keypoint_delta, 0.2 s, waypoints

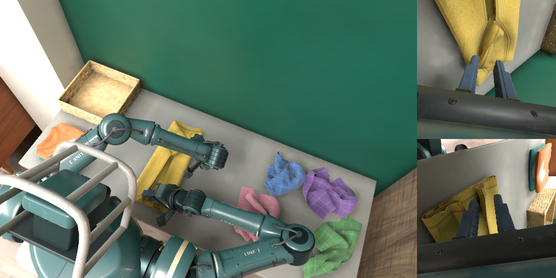R -147 1089 379, -73 62 30, -57 -79 24, 23. L -16 1071 550, -40 76 52, -48 -65 58, 24. Base. Camera 1911, 4 88 48, 100 -5 0

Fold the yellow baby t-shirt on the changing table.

R501491504508508496501503500 L493491505505507498505504495 B500500500
